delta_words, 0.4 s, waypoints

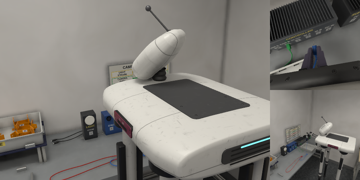R 259 676 1611, -9 82 57, 97 -6 24, 11. Base. Camera 838, -1 32 95, 100 3 0

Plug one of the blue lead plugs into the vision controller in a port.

R left 2 down 69 away 48 tipnear 8 ccw 10 tipleft 1 close 11
